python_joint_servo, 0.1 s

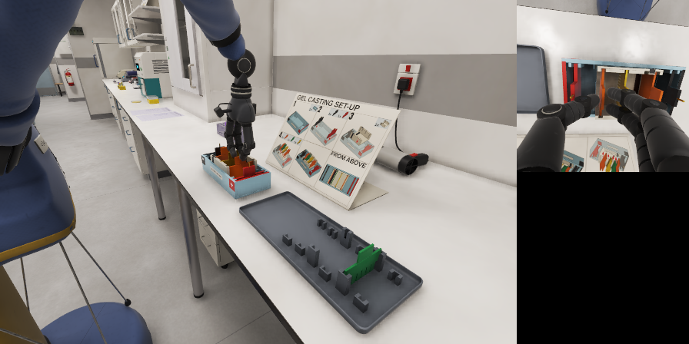R joints -29 135 33 121 -60 32 72, 634 -333 116, 0 9 -100, 12 99 8, 11, tips 0 -17 176, 15 16 178, -15 16 178. Torso joints 554. Base. Camera 199 -951 397, 58 70 -42, 77 -64 -1
arm.servo_j([-0.503, 2.355, 0.583, 2.115, -1.040, 0.553, 1.251])
arm.gripper.move(0.011)
arm.move_thumb(0.000, -0.017, 0.176)
arm.move_index(0.015, 0.016, 0.178)
arm.move_middle(-0.015, 0.016, 0.178)
torso.move(0.554)
base.move(0.000, 0.000, 0.000)

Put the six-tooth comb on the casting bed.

arm.servo_j([-0.477, 2.364, 0.586, 2.103, -1.055, 0.587, 1.243])
arm.gripper.move(0.013)
arm.move_thumb(0.000, -0.018, 0.176)
arm.move_index(0.015, 0.017, 0.178)
arm.move_middle(-0.015, 0.017, 0.178)
